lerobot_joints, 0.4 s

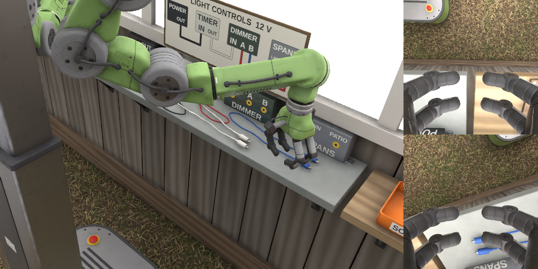R joints 44 -32 86 47 136 125 21, 352 -455 89, 0 0 -100, 30 95 0, 25, tips 18 -21 130, 18 21 130, -18 21 130, -18 -21 130. L joints 38 -21 49 87 116 153 -12, 352 409 88, 0 0 -100, 0 100 0, 25, tips 18 21 131, 18 -21 131, -18 -21 131, -18 21 131. Torso joints 748. Base. Camera -416 -766 760, 63 48 -61, 64 -76 7
{"right_j1.pos": 43.6, "right_j2.pos": -32.3, "right_j3.pos": 85.9, "right_j4.pos": 46.8, "right_j5.pos": 136.3, "right_j6.pos": 124.6, "right_j7.pos": 20.5, "right_grip.pos": 20, "right_thumb_x.pos": 18.4, "right_thumb_y.pos": -20.5, "right_thumb_z.pos": 130.2, "right_index_x.pos": 18.4, "right_index_y.pos": 20.7, "right_index_z.pos": 130.4, "right_middle_x.pos": -18.4, "right_middle_y.pos": 20.7, "right_middle_z.pos": 130.4, "right_ring_x.pos": -18.4, "right_ring_y.pos": -20.7, "right_ring_z.pos": 130.4, "left_j1.pos": 37.8, "left_j2.pos": -20.7, "left_j3.pos": 48.6, "left_j4.pos": 86.8, "left_j5.pos": 115.9, "left_j6.pos": 152.6, "left_j7.pos": -11.8, "left_grip.pos": 20, "left_thumb_x.pos": 18.4, "left_thumb_y.pos": 20.7, "left_thumb_z.pos": 130.7, "left_index_x.pos": 18.4, "left_index_y.pos": -20.8, "left_index_z.pos": 130.8, "left_middle_x.pos": -18.4, "left_middle_y.pos": -20.8, "left_middle_z.pos": 130.8, "left_ring_x.pos": -18.4, "left_ring_y.pos": 20.9, "left_ring_z.pos": 130.8, "t1.pos": 747.8, "forward.pos": 0.0, "left.pos": 0.0, "turn_left.pos": 0.0}

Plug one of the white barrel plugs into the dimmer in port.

{"right_j1.pos": 35.2, "right_j2.pos": -35.1, "right_j3.pos": 79.1, "right_j4.pos": 59.7, "right_j5.pos": 134.1, "right_j6.pos": 127.6, "right_j7.pos": 50.7, "right_grip.pos": 20, "right_thumb_x.pos": 18.4, "right_thumb_y.pos": -20.7, "right_thumb_z.pos": 130.4, "right_index_x.pos": 18.4, "right_index_y.pos": 21.0, "right_index_z.pos": 130.6, "right_middle_x.pos": -18.4, "right_middle_y.pos": 21.0, "right_middle_z.pos": 130.6, "right_ring_x.pos": -18.4, "right_ring_y.pos": -20.9, "right_ring_z.pos": 130.6, "left_j1.pos": 37.8, "left_j2.pos": -21.8, "left_j3.pos": 51.0, "left_j4.pos": 85.4, "left_j5.pos": 116.4, "left_j6.pos": 152.0, "left_j7.pos": -11.4, "left_grip.pos": 20, "left_thumb_x.pos": 18.4, "left_thumb_y.pos": 20.7, "left_thumb_z.pos": 131.0, "left_index_x.pos": 18.4, "left_index_y.pos": -21.1, "left_index_z.pos": 131.0, "left_middle_x.pos": -18.4, "left_middle_y.pos": -21.1, "left_middle_z.pos": 131.0, "left_ring_x.pos": -18.4, "left_ring_y.pos": 21.1, "left_ring_z.pos": 131.0, "t1.pos": 745.2, "forward.pos": 0.1, "left.pos": 0.0, "turn_left.pos": 0.0}
